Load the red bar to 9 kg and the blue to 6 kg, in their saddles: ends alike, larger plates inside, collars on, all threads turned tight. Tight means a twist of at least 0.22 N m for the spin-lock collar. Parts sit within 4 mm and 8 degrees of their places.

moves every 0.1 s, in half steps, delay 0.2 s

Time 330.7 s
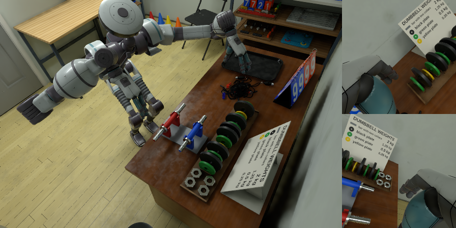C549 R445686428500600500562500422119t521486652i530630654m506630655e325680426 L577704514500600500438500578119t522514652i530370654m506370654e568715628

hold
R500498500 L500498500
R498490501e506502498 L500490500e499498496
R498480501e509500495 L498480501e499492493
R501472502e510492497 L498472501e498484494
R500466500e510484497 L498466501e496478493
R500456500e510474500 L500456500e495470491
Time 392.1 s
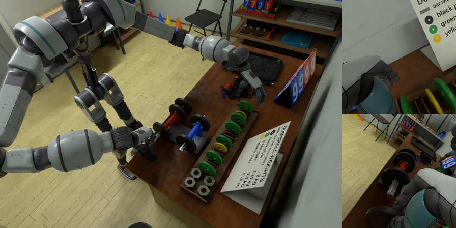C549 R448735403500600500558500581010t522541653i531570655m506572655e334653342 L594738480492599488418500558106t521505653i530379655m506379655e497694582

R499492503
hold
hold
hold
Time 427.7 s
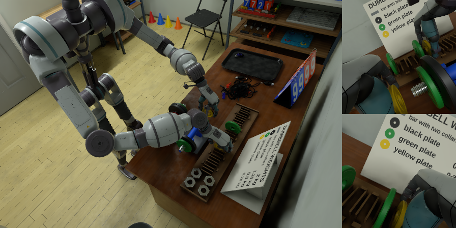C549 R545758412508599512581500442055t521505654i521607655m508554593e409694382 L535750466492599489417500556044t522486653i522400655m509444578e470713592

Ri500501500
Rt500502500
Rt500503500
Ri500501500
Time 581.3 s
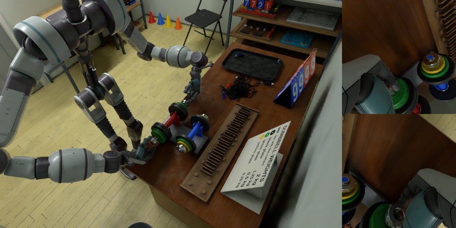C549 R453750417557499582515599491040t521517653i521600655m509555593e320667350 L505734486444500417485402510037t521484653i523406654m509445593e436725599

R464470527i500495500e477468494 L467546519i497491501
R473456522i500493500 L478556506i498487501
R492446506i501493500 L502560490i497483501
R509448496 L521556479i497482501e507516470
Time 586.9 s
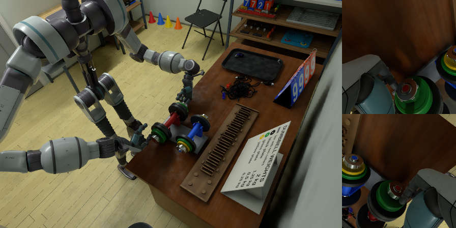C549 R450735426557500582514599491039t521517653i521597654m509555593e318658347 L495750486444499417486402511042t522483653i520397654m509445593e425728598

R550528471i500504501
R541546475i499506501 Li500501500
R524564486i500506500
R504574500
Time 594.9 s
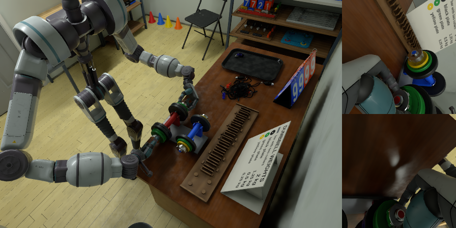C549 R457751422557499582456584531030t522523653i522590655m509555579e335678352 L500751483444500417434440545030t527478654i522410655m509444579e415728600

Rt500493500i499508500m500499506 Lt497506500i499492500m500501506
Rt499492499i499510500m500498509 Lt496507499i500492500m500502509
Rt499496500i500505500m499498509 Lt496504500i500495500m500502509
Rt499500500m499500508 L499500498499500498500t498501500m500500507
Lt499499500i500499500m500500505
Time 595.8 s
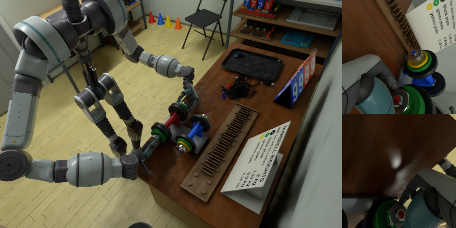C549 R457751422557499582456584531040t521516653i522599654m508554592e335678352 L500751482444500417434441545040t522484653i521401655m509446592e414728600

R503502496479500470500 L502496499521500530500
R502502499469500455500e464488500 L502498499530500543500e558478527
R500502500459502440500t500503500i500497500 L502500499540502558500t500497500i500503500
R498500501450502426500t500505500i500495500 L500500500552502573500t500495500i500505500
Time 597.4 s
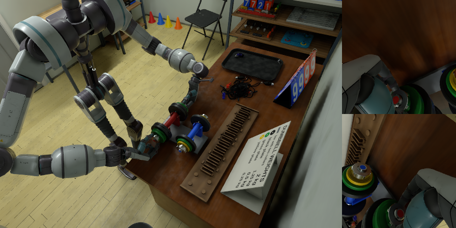C549 R457751422557499582538589474025t521526653i522589655m508554589e316678356 L500751483444499417510401494025t521475653i523412654m509446589e448718604

R502500499517500525500i505462487m500500496 L502502499483500475500m500500496
R500502500517500525500m500500496 L500502500483500475500m500500496
R500502500514500520500 L500500500487500482500
R502500499512500516500t505540487m500500496 L500502500488500484500m500500496
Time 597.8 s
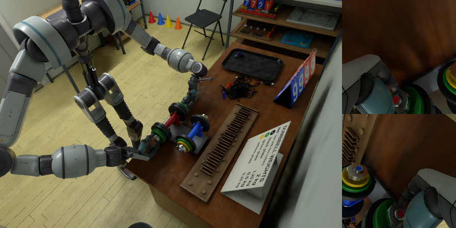C549 R457751422557500582530593480025t520526653i522589654m508554585e318677355 L500751482444500417501400500025t520475653i522412654m509446585e445719605

R502500499510500515500 L500502500489498483500
R500500500510500515500 L500500500489498483500
R502500499511498517500m500502498 L500502500490500485500t506460487m500498499
R502502499511498517500 L500502500490500485500
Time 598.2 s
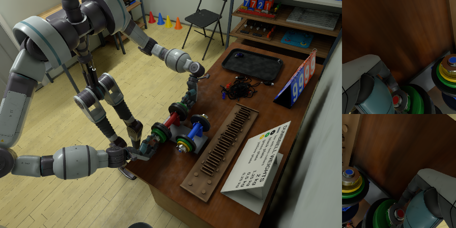C549 R457751422557499582517598489025t521526653i522589654m509554580e320676354 L500751482444500417488401509025t521475653i522412654m509446580e440720606

R502502499512500519500 L500502500487500482500
R502502499515500522500i506464488 L500502500485498478500
R504502498517500525500t506539488e525498492 L500502500483498475500
R504502498518500527500 L498502501481498471500
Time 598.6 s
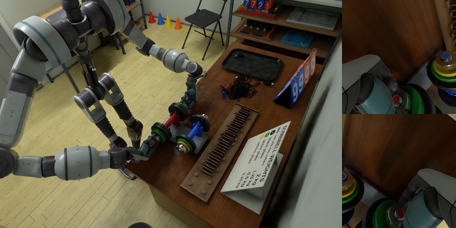C549 R457751422557500582503600498026t521526653i522589654m508556578e323676353 L500751483443499418474405518026t523475653i522412654m509444579e433721607

R505502497519500529500 L501504502480500472500
R504502498521498530500 L500504500480500472500t502460488m500500499
R504504498521498530500t509538488i506465489 L498504501481498471500
R504504498520500528500 L499506503481498471500
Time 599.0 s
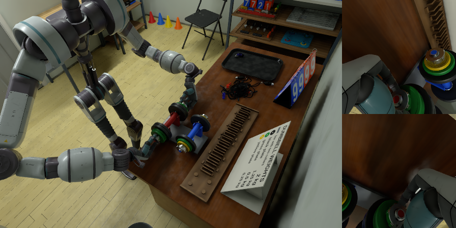C549 R457751422557500582487599510026t518526653i522589654m508556578e327676352 L500751483443500418459414529026t524475653i522412654m509444579e427723606

R503504496519500529500t512537489i505467489 L500504500480498472500
R503504496520500531500t513536490i504467490 L500506500480498472500t497461487
R505504497521500530500t515536490i503469490 L500506500480498469500
R504504498521500530500i503469491 L502504499480500469500t493461488
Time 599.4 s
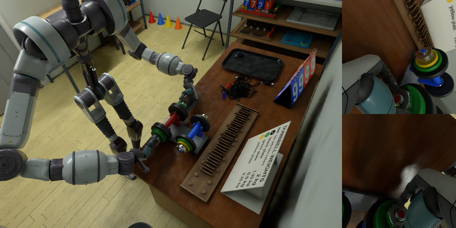C549 R457751422557499582468592523026t514526653i524588655m508556578e332677352 L499751483443499418443428540026t528475653i522412654m509444578e419726604

R503504496520500526500t520534491i502471491 L503504501483500475500
Rt522534492i502472492 L502504499488498484500t489461488
Rt525533492
R501502497505500506500t526532492i501474492 Lt487461488
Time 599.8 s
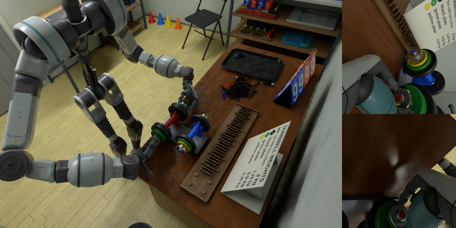C549 R458752422557500582452581534025t508526652i524588654m508556578e337679352 L499752483443500418431445548026t533475653i522412654m509444578e412729599

Rt527532492i501475493
Rt527531492 Lt486461487i507537487
Rt516521497i500483496 Lt495475494i504525493
Rt504505500i500496499 Lt498494499i501506499
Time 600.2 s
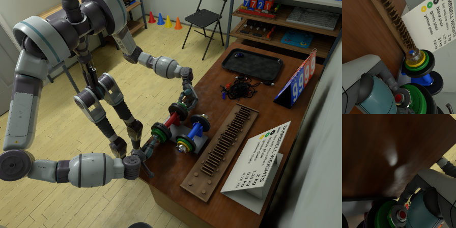C549 R458752422557500582451580534025t508526652i524588654m508556578e337679352 L499752483444499417430447548026t533474653i522412654m509444578e412729598

Rt500499500i500501500 Lt500501500i499500500
Li500499500
Rt502500500i499501500 Lt499500500i500499500
Rt502500500 Li500499500
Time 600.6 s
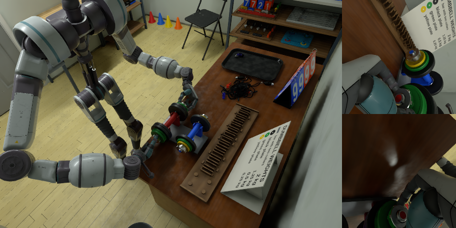C549 R458752421557500582451580534027t506525652i525589654m508556578e337679352 L499752483444500417430447548028t534477653i522411654m509444578e412729598

Rt503497500i500503500 Lt499502500i500496500
Rt509493501i499508500m500499505 Lt494506500i500491500m500501505
Rt513491501i497513500m500499507 Lt489508500i499490500m500502509
Rt513494501i497510500m500500507 Lt487507499i499494500m500502509
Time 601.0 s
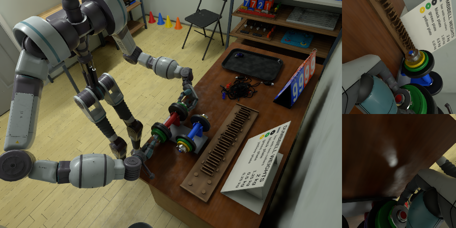C549 R458752421557500582450579535032t507521652i524592655m508556578e337679352 L499752483444499417429448548032t534479653i522408654m509444578e411729598

Rt506499501i498503500m500500507 Lt491503499i500499500m500500508
Ri499498500m500500507 Lt497499500m500499506
R499500503t500502500i500497500m500499506
R494496505e498490496 L502498499
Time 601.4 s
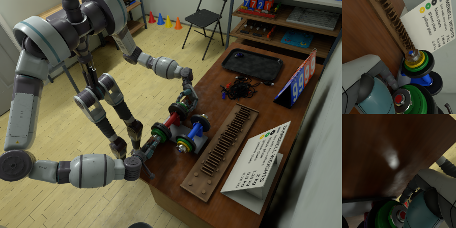C549 R458752421557500582449578536043t521515653i521602655m508555588e338680352 L499752483444499417429448548042t520486653i521400654m509446589e411729598

R490492507t501501500 Lt501499500
Ri500499500 Lm500500501
Lt500499500
L500500500
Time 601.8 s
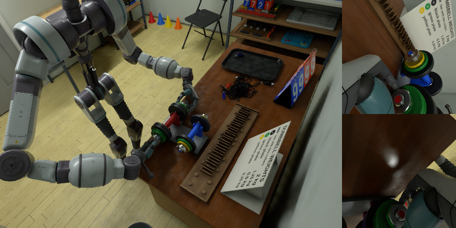C549 R457750422557500582449579536040t521516653i521600655m508554592e337678352 L500752483444499417429449548040t521484653i522401654m509445592e412729598

hold
R498500496t500498500i500502500 L504500503t500502500i500498500
R492500488 L509500513
R481500476 L517500525
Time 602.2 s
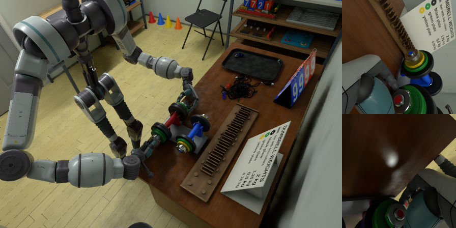C549 R457751422557500582449578536040t521517653i521599655m508554592e337678352 L500752483444499417429448548040t521483653i522401654m509445593e412729598

R472500460 L527500540e512496510
R463492447 L535492552e519492515
R456470439 L541470560e525484528
R458444438 L544444563e530478534
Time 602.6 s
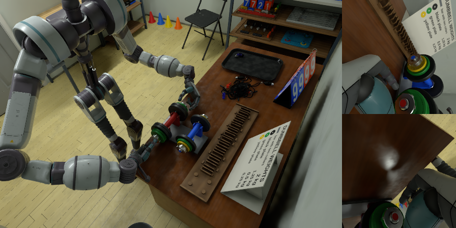C549 R452751416557500582449578536042t521515653i521601655m508554592e334676351 L504752489444499417429448548042t521485653i522399654m509445593e413728599

R464432449 L536432556
R472432462 L527432540
R483448475 L516448523
R490468485 L511468513
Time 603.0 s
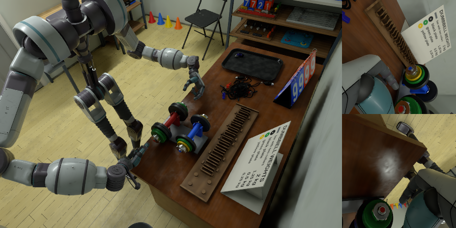C549 R444739404557500582449578536042t521515653i521601655m508554592e324667349 L512740501444500417429448548042t521485653i522399654m509445593e418725606

R497486495 L504486504
hold
hold
hold
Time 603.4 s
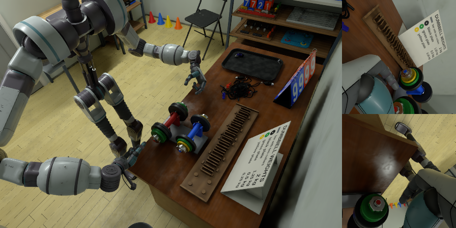C549 R442733402557500582449578536042t521515653i521601655m508554592e320662348 L514734503444500417429448548042t521485653i522399654m509445593e420722609

hold
hold
hold
hold
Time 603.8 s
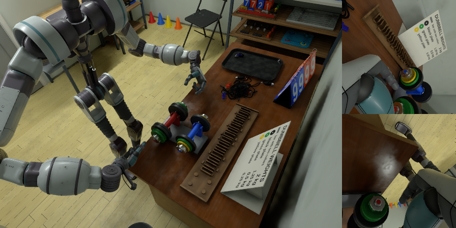C549 R442733402557500582449578536042t521515653i521601655m508554592e320662348 L514734503444499417429448548042t521485653i522399654m509445593e420722609

hold
hold
hold
hold
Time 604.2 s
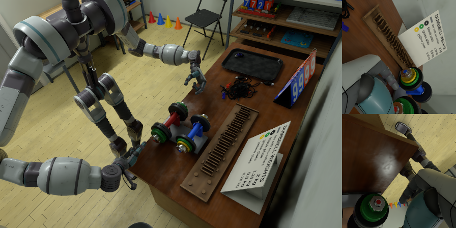C549 R442733402557500582449578536042t521515653i521601655m508554592e320662348 L514734503444499417429448548042t521485653i522399654m509445593e420722609

done
